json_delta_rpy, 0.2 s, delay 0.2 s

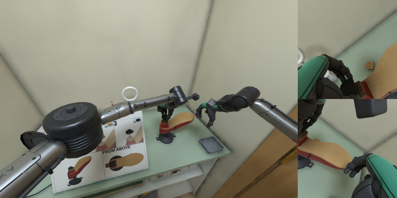R 436 -363 1071, 0 -1 -100, 100 0 0, 57, tips 15 11 124, 24 83 125, 6 83 125, -10 40 66, -21 39 60. L 530 -196 1044, 1 1 -100, -100 -7 -1, 29, tips 15 -26 124, 23 -70 125, 6 -70 125, -10 -42 57, -22 -42 51. Base. Camera 107 -16 1424, 85 -15 -51, -18 -98 1

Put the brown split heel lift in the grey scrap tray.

{"right": {"grip": 0.60}, "left": {"position": {"x": -26.8, "y": 24.1, "z": 11.4}, "grip": 0.16, "thumb": {"thumb_x": -1.5, "thumb_y": 8.0, "thumb_z": 4.1}, "index": {"index_x": 0.6, "index_y": -4.0, "index_z": 1.6}, "middle": {"middle_x": -0.5, "middle_y": -3.2, "middle_z": 2.2}}}
